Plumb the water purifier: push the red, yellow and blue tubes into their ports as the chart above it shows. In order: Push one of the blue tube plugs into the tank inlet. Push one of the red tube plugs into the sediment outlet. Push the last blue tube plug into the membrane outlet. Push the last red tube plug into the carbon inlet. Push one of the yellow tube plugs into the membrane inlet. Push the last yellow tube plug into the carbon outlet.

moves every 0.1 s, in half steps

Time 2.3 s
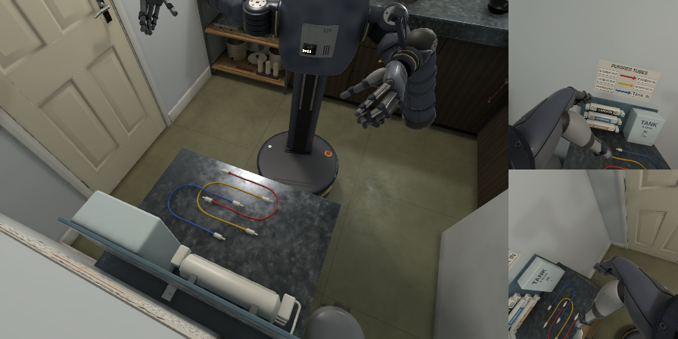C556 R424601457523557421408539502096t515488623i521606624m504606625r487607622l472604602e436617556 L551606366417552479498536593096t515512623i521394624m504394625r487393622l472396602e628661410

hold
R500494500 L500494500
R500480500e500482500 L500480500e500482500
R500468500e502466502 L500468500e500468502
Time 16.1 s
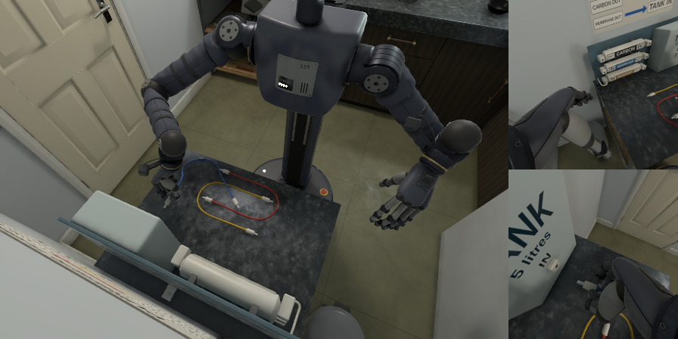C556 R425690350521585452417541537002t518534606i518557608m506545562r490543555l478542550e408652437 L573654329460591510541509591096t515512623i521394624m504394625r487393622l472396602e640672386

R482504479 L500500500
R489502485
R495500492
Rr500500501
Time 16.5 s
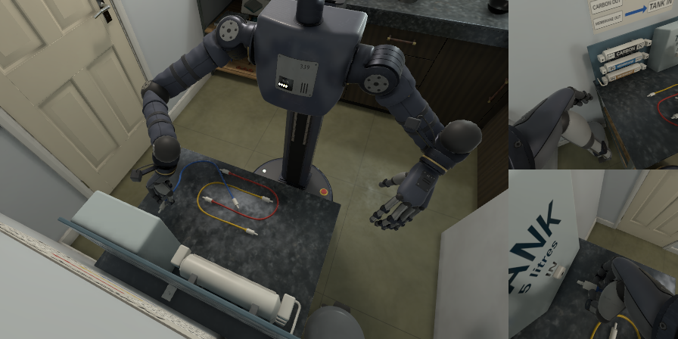C556 R422691347521585452417542537002t518534606i518557608m506545562r489543555l478542550e408652435 L573654329460591510541509591096t515512623i521394624m504394625r487393622l472396602e640672386

R500500500
hold
hold
R498500494500502500500
R493500488502504498500
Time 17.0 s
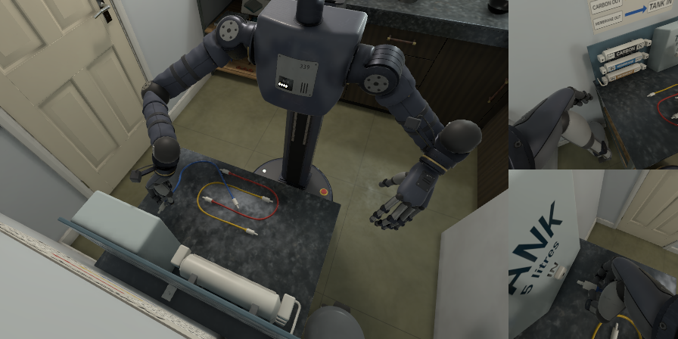C556 R422691346521585452417542538002t518534606i518557608m506545562r489543556l478542550e408653435 L573654329460591510541509591096t515512623i521394624m504394625r487393622l472396602e640672386

R491502483502504498500
R491502481502504500500
R491500481502504500500
R493498482502504500500
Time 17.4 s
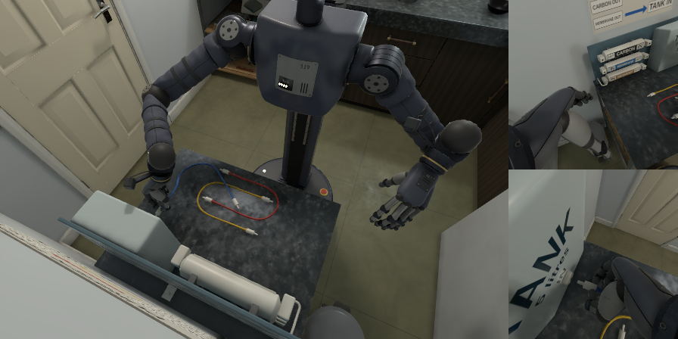C556 R419691342520586453419542541002t518534606i518557608m506545562r489543556l478542550e410653431 L573654329460591510541509591096t515512623i521394624m504394625r487393622l472396602e640672386

R493500484
R493500486
R495500488
R495498490
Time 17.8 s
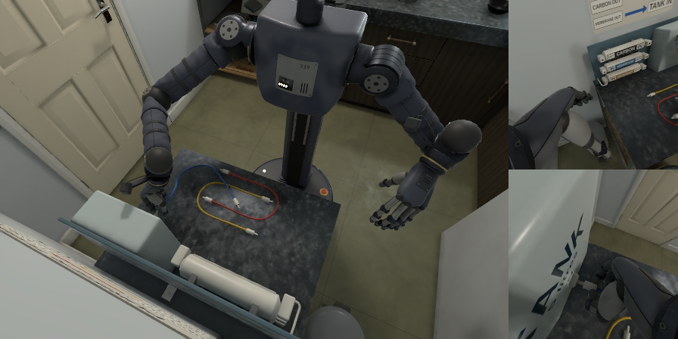C556 R418691339520586453419542542002t518534606i518557608m506545562r489543556l478542550e411652428 L573654329460591510541509591096t515512623i521394624m504394625r487393622l472396602e640672386

R495498490502504500500
R497500492504508498500
R497500492504508498500t502516491i504482488
R495500490502506498500t503519489i505480486
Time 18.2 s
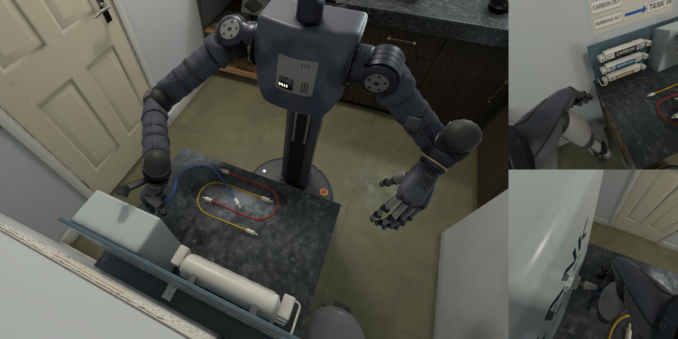C556 R417691338519587454422542547002t516534606i518557608m506545562r489543556l478542550e412652425 L573654329460591510541509591096t515512623i521394624m504394625r487393622l472396602e640672386

Rt504522486i505478483
R496500494500502500500t505524484i506476480
R498500494t506527482i507474478
Rt507528480i507473477
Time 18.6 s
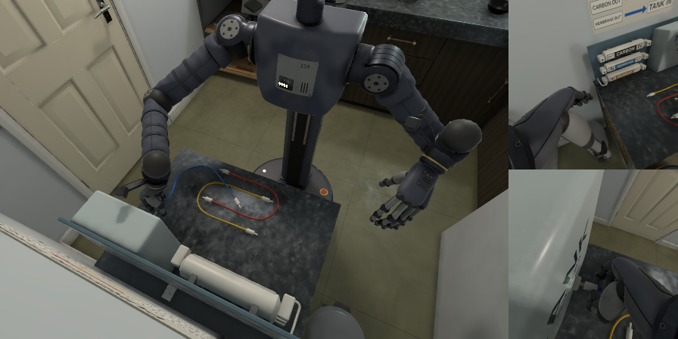C556 R417691338518587454422542548002t515535606i518557608m506545562r489543556l478542550e412652425 L573654329460591510541509591096t515512623i521394624m504394625r487393622l472396602e640672386

R497500492500502500500
R495500488502506500500
R495500484504510498500
R495500482506512498500
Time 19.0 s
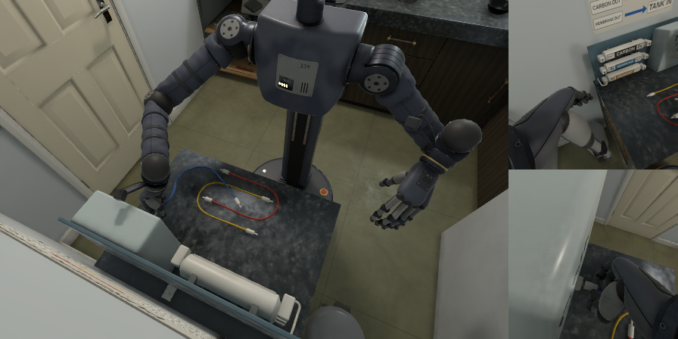C556 R417691336517588455425541552001t515535606i518557608m506545562r489543556l478542550e413652422 L574654329460591509541509591096t515512623i521394624m504394625r487393622l472396602e640672386

R493498480506514498500
R492498479506514498500
R492498475504512498500e510486473
R492498473502508498500
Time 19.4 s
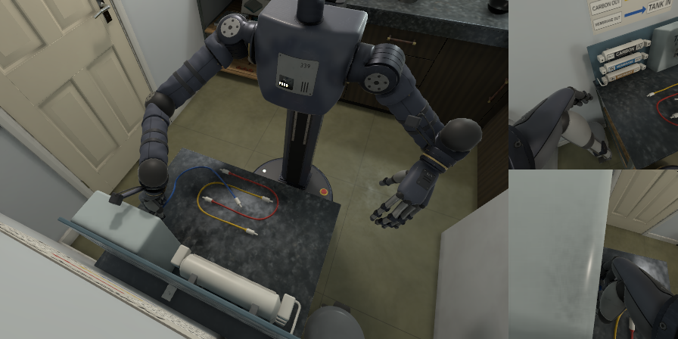C556 R417691335514589457431540561000t512537605i518559608m506545562r489543556l478542550e416651418 L574654330460591509541509591096t515512623i521394624m504394625r487393622l472396602e640672386

R490498471
R490498471
R494498472
Rt510524481
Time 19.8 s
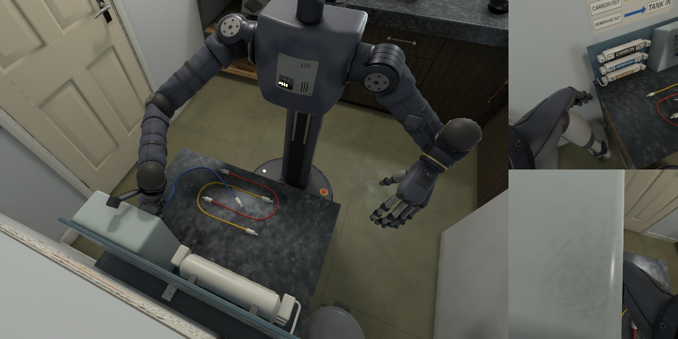C556 R416691334514589458432540562000t511538604i518560608m506545562r489543556l478542550e416650416 L573654330460591509541509591096t515512623i521394624m504394625r487393622l472396602e640672386

R494496476498498500500
R495498482494492500500
R495498490492486503500
R496500494492482505500
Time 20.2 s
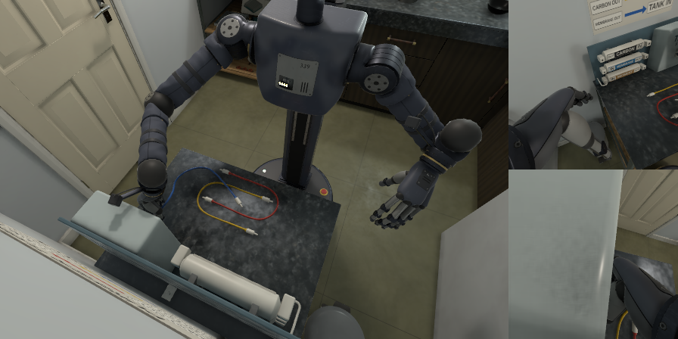C556 R416691334516588455427541555000t511538604i518560608m506545562r489543556l478542550e415651418 L573654329460591509541509591096t515512623i521394624m504394625r487393622l472396602e640672386

R494500498492482503500
R494500496494488500500
R496500494
R496500494500498500500
R494500494
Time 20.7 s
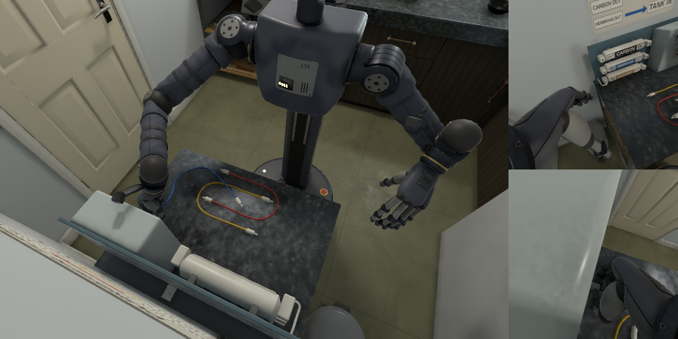C556 R416691334518587454423542549000t513537605i518559608m506545562r489543556l478542550e413651421 L574654329460591509541509591096t515512623i521394624m504394625r487393622l472396602e640672386

L498500498
R494500496
R496500500496492502500 L498500498
R498500506492486503500
R499500508494488502500
